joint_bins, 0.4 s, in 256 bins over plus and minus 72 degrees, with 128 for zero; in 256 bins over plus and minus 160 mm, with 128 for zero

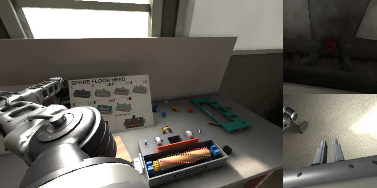R joints 104 98 -97 120 -89 96 -22, 300 -429 135, 0 0 -100, 69 -72 0, 15. L joints 102 132 -102 60 85 -74 -3, -40 766 36, 6 15 -99, -93 37 0, 43. Torso joints 325. Base. Head 63 29. Camera 81 81 466, 40 78 -48, 89 -46 0

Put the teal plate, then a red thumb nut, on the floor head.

128 128 128 128 128 128 128 34 132 127 123 125 128 131 127 100 128 128 128 128 128 128
